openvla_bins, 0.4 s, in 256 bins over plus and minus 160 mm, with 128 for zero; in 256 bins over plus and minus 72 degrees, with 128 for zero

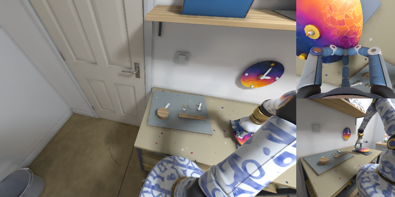R 541 208 674, 0 67 74, -99 -12 11, 10, tips 0 -12 132, 11 6 132, -12 6 132. Base. Camera 686, 0 -67 -74

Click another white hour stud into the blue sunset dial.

127 122 122 128 129 129 41 128 120 129 136 132 130 121 132 130 128 128 128
